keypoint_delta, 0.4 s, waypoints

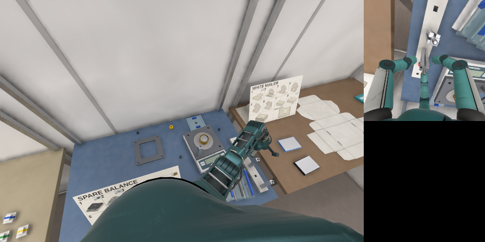R 394 752 343, 0 100 0, -100 0 -3, 39, tips 0 -28 152, 24 14 152, -24 14 152. Base. Camera 875, 0 81 59, 100 0 0

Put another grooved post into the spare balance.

R500499499486500500514500501t500508500i494496500m506496500 B500500500
